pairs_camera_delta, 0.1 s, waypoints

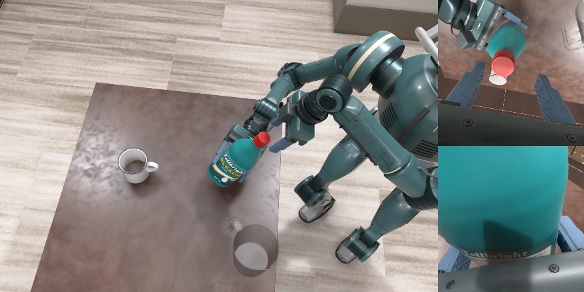R 28 67 1189, -53 82 -20, -81 -56 -15, 82. L 138 -26 1010, -45 39 81, -11 87 -48, 64. Camera 1197, 3 -48 -88

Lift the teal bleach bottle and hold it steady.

R: position x=+10 y=+8 z=-7 rotation rx=+0.5 ry=-1.5 rz=-1.4 grip=-9 | L: position x=+1 y=+0 z=-1 rotation rx=+0.4 ry=-0.2 rz=+0.1
